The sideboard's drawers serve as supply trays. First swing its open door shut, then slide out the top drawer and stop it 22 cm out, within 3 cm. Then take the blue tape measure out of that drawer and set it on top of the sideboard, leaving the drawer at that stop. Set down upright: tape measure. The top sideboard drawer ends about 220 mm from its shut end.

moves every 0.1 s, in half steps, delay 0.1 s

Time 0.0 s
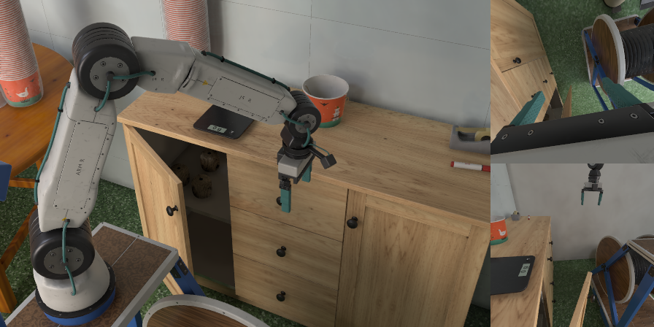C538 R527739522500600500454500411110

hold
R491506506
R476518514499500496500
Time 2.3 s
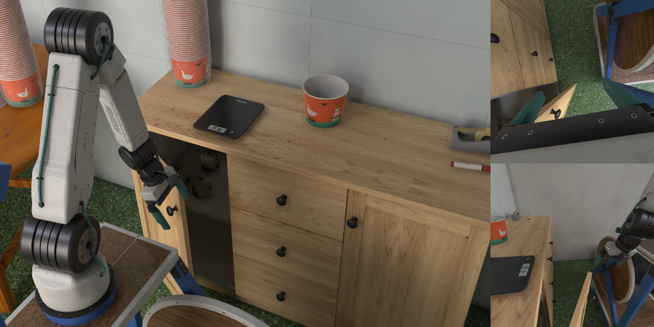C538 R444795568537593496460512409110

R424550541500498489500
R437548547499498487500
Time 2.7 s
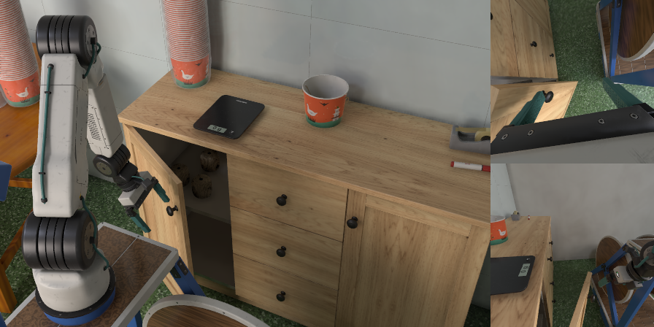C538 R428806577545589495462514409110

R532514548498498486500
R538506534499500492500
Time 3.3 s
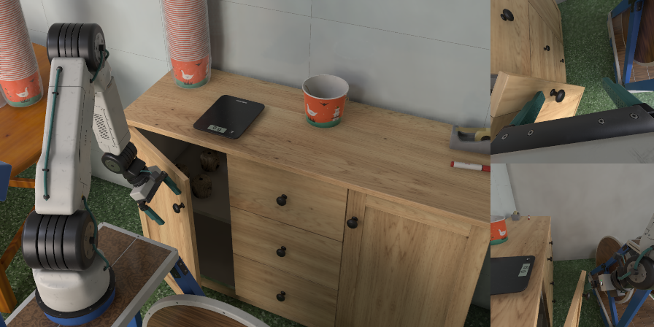C538 R438809589555584495465517408110

R555500540501498491500
R555500545501498491500
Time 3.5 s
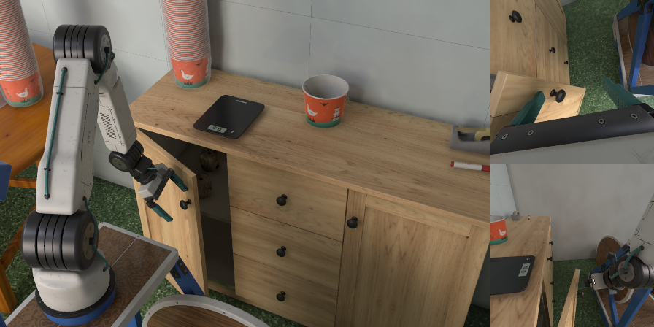C538 R444809594557582496467519408110

R554502549503496490500
R553502552502496488500
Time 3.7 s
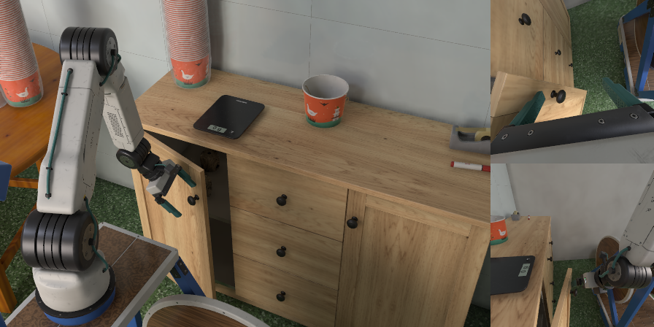C538 R450809599560580496468520407110

R551502553500496489500
R548500554501496491500
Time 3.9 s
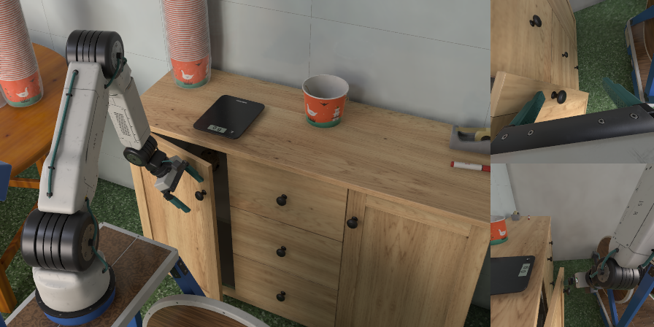C538 R456810605563577497470521407110

R542500550501496491500
R534500542501498493500
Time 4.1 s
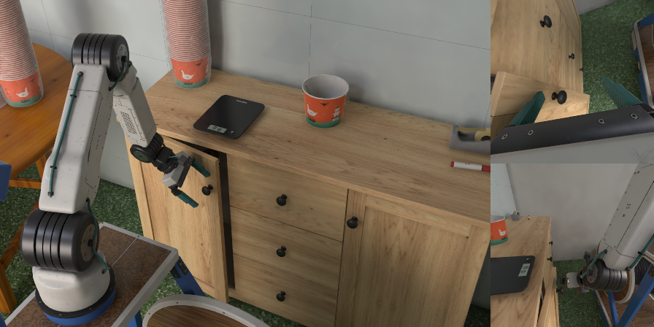C538 R461810611566575498472522407110

R525500535500498496500
R521500530
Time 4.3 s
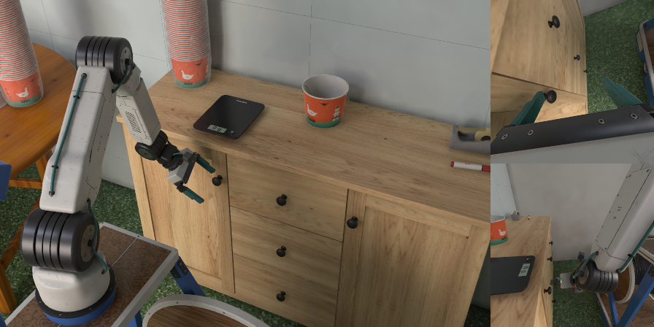C538 R465810615567574499473523406110

R517500526501498497500
R513500523
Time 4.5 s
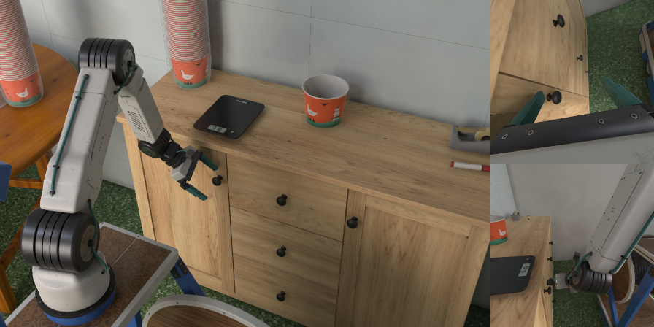C538 R467810618568573499474523406110

R508500514
hold
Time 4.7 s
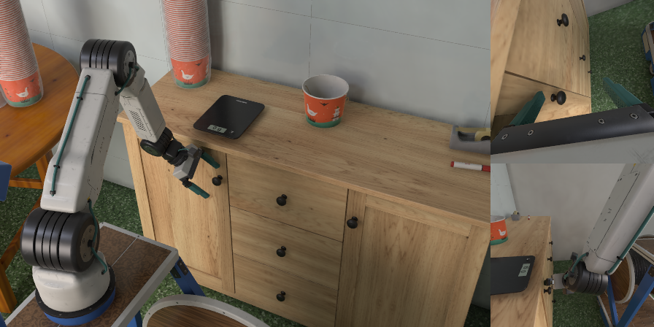C538 R468810621569573500475524406110

hold
R503500497
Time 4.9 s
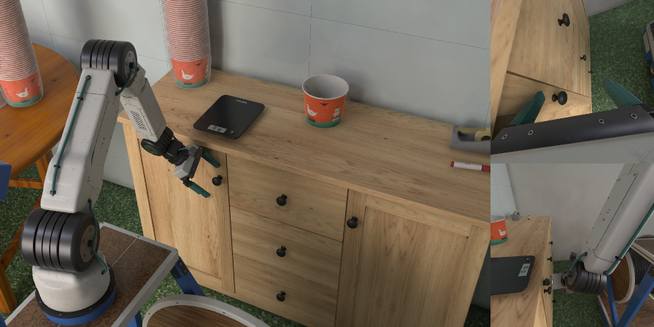C538 R468810621569573500475524406110

R516502487
R535502475
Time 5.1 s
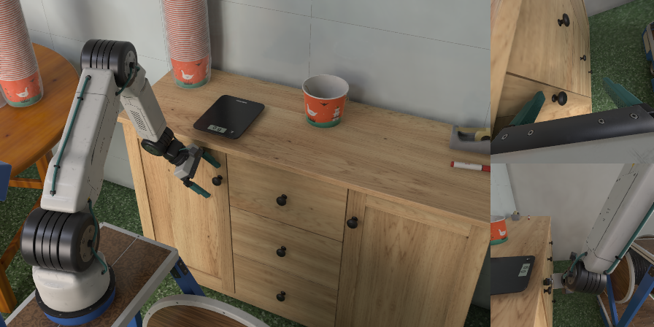C538 R469810620569573500475524406110

R559504459
R580506446
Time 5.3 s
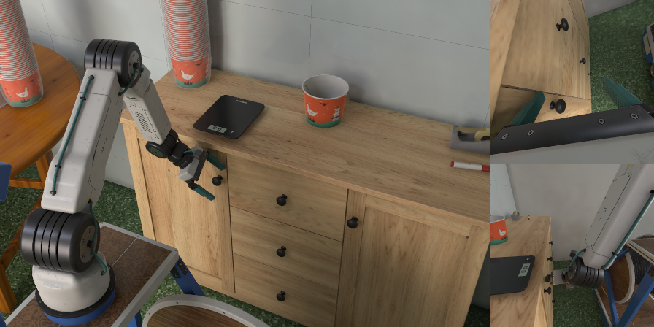C538 R474810617569573500475524406110

R589508443500502500500
R594506445
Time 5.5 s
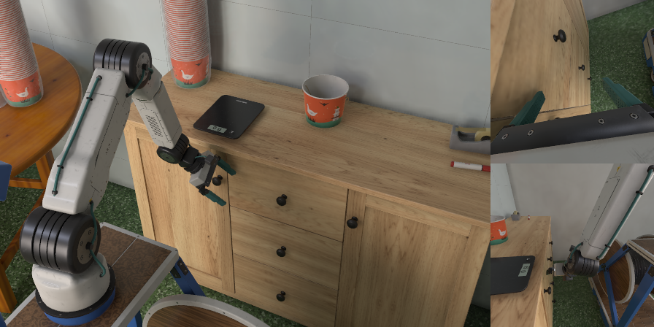C538 R484811611568573500475524406110

R598506450
R599506458
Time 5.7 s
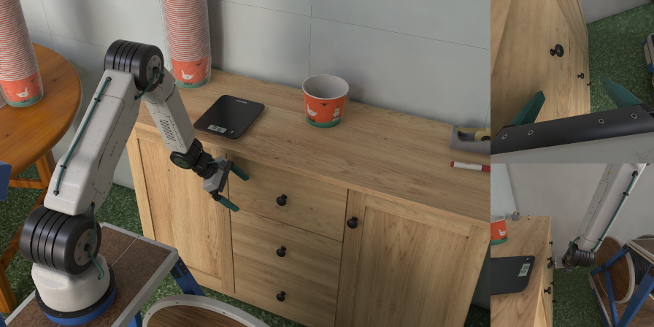C538 R494812605568573499474524406110

R587510465
R574514470
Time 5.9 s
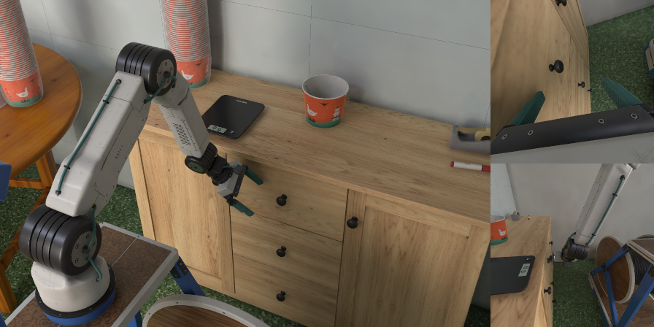C538 R505813600568573499474524406110

R558522477
R543528483
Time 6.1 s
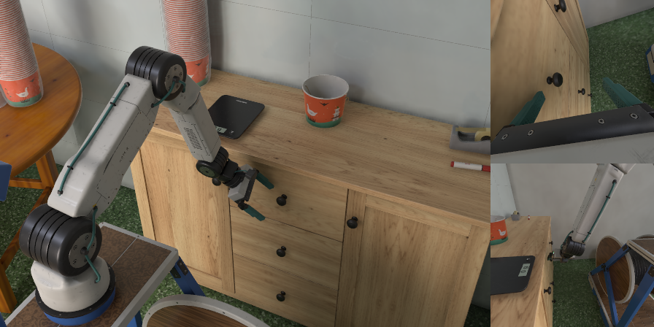C538 R513815597568573499474524406110

R527528487
R518520491
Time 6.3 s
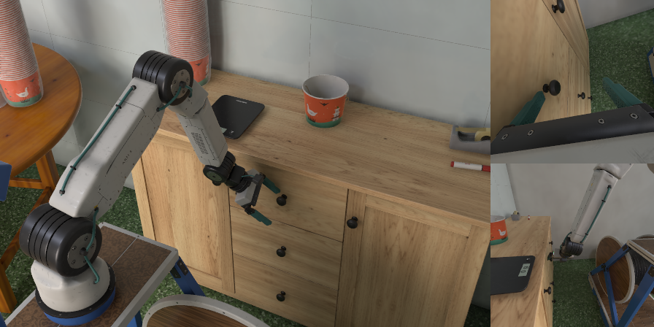C538 R517818595568573499474523406110

R509510496
hold
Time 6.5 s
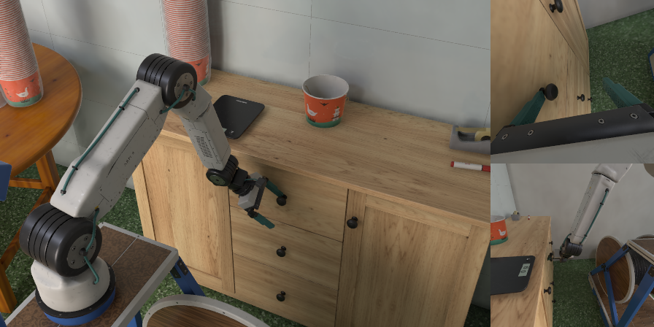C538 R518820595569573499474524406110

hold
R495502487
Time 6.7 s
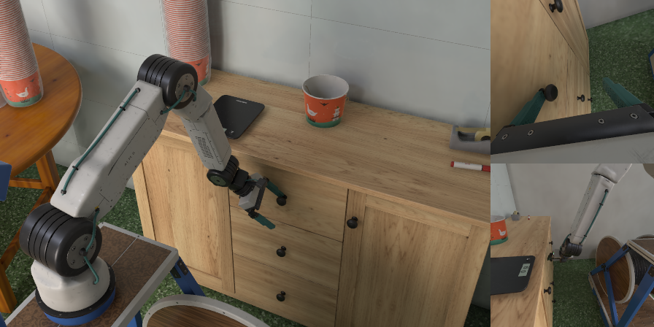C538 R519820595569573499474524406110

R489502472
R480502456
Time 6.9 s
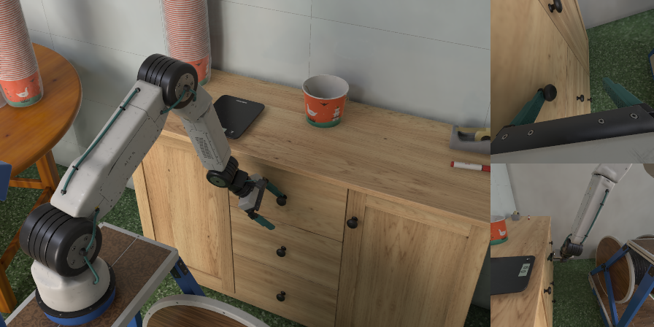C538 R518820594569573500474524406110

R471502438
R465502428
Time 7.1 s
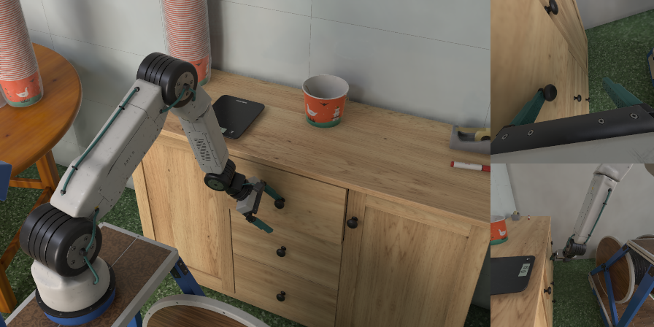C538 R516820589569573500475524406110

R462504422
R461504419
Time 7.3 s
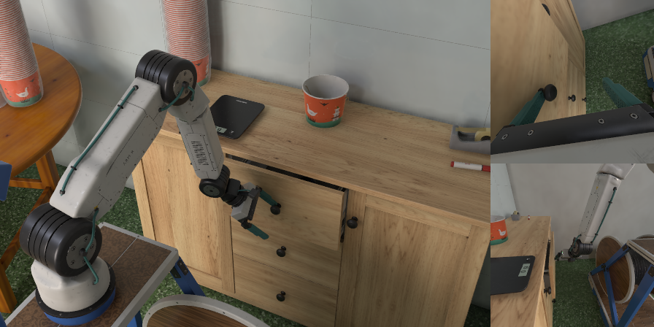C538 R512820582569572501475525406110

R460504417
R461504419
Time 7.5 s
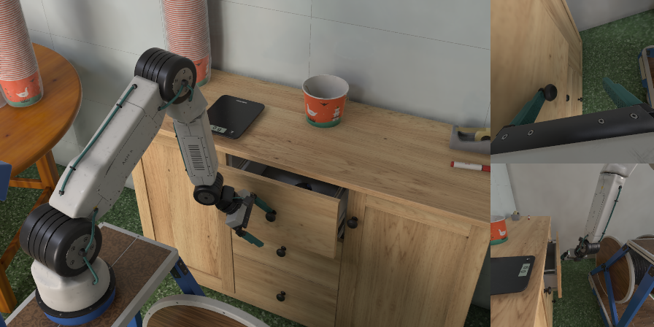C538 R508820574569572501475525406110

R461504419
R460506417
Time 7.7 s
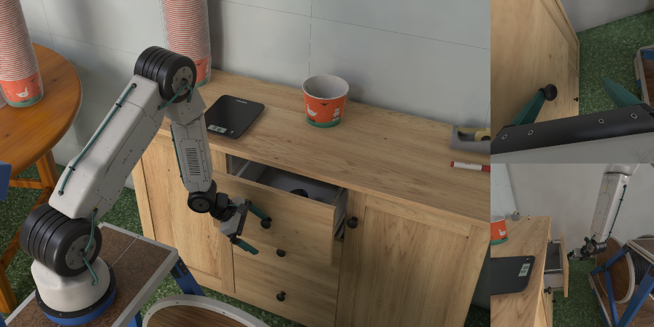C538 R504820567569572501476525406110

R461506419
R464506420
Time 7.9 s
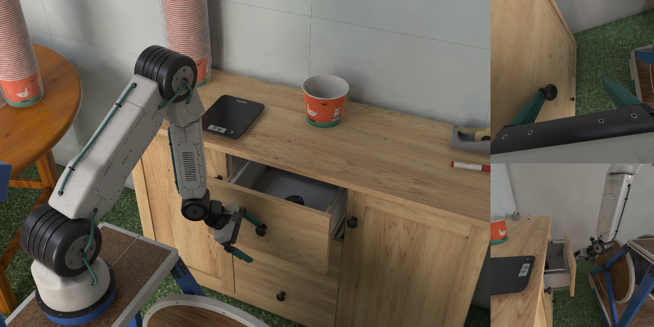C538 R500820559569572502476526406110

R466506427
R470506437
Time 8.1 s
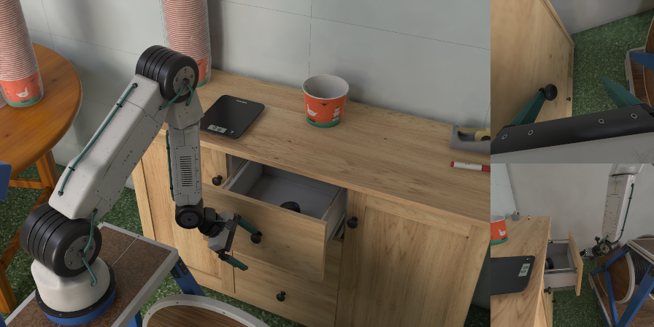C538 R497820552569572502476526406110

R477506447
R484506459
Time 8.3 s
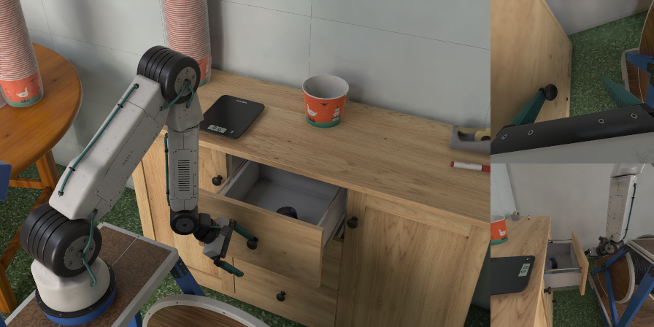C538 R494820547569572502476526407110

R488506470
hold
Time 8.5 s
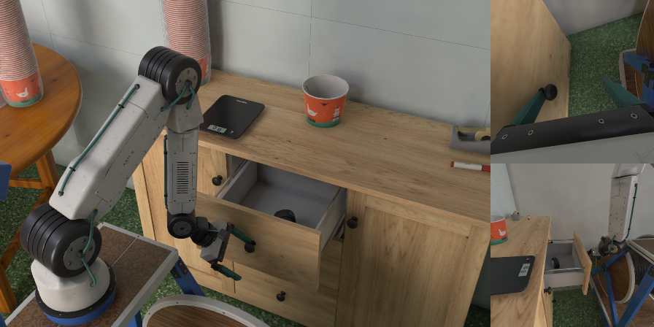C538 R493820544569572502476526406110

hold
R497506488
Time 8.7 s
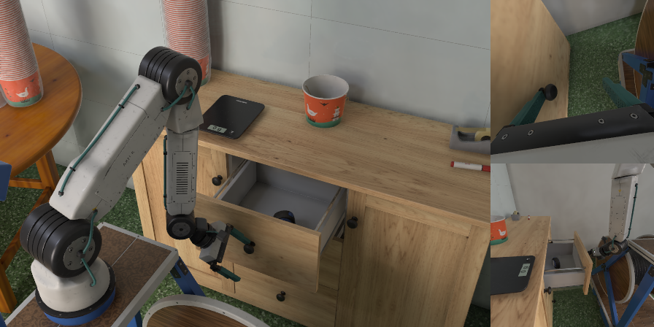C538 R492820544569572502476526406110

hold
R497504488
R493488494
R492468497496508500500
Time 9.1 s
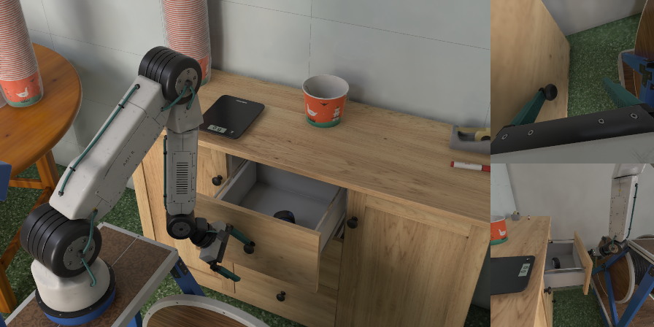C538 R492820543569572501475525406110

R509440486496520495500
R532420472497530493497
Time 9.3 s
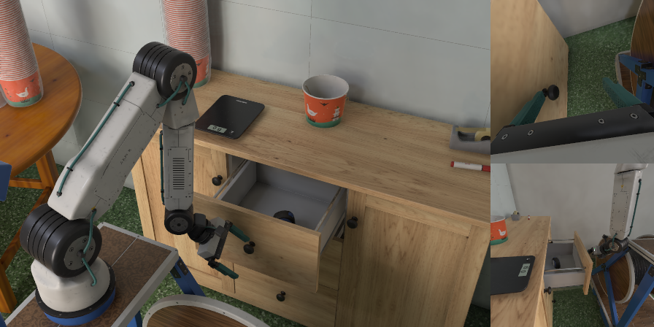C538 R492815543570572497472524407110

R543412463499534492500
R543414463500536494496
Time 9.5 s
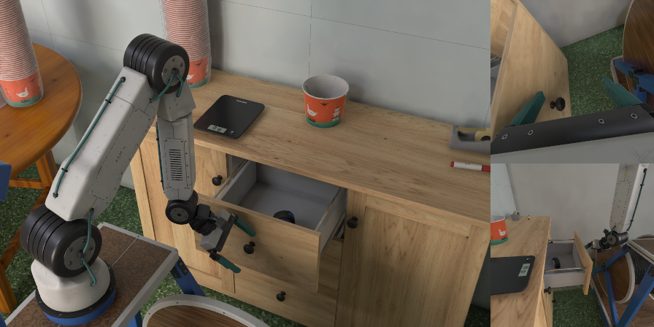C538 R496805539571570488461524411110

R542420470502536495500
R541424484507536495500
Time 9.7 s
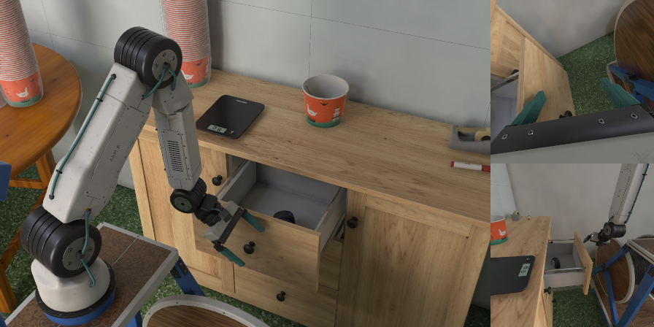C538 R501796535570568479450526417106

R539434501510536498500
R539444517513534501500
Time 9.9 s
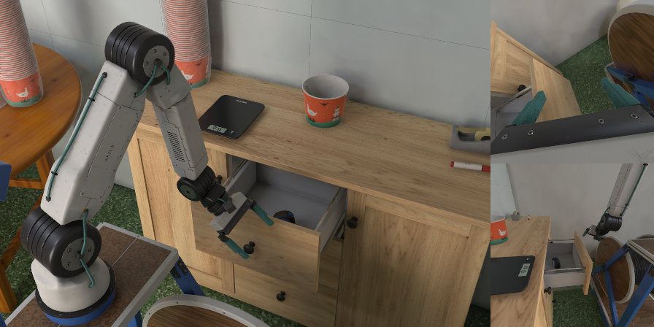C538 R505788534567568471439529426106

R536458537516532507500
R536468557519530510497
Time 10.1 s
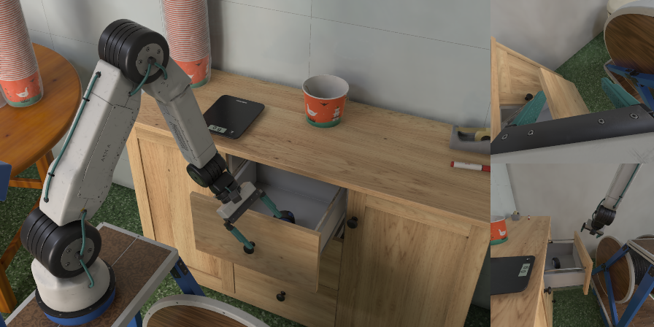C538 R509782537563571467430532436106

R534482579522526513500
R531494593526522516500
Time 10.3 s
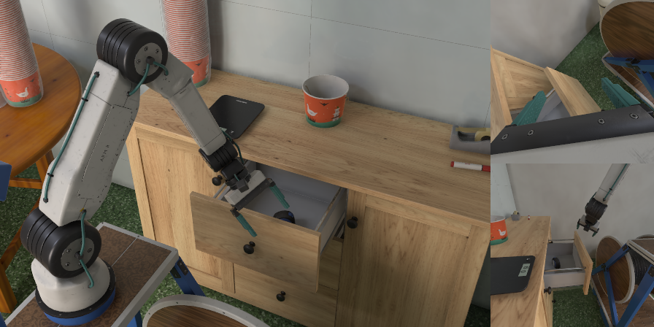C538 R513779544556576466422533447106

R529500600526518517496
R530502602528516517496
